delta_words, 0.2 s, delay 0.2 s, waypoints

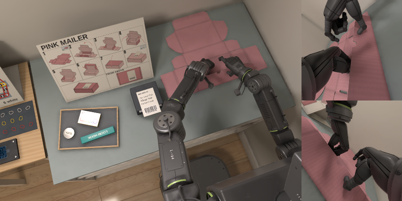R 339 1033 487, -17 90 40, -57 -42 71, 37, tips 13 6 95, 12 75 98, 5 36 62, -8 33 55, -18 32 50. L 264 1079 474, 0 100 2, -66 2 -75, 0, tips 10 -54 95, 16 -31 99, 4 -34 99, -10 -38 100, -23 -44 92. Base. Camera 1888, 0 95 30, 100 0 0

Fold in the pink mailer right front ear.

R right 16 up 12 near 42 tipaway 0 open 24t503483507i501513506m500500500r500500500l500500500 L left 3 down 11 near 5 tipnear 1t503500501i501500502m499497503r499495503l500499500 B500500500
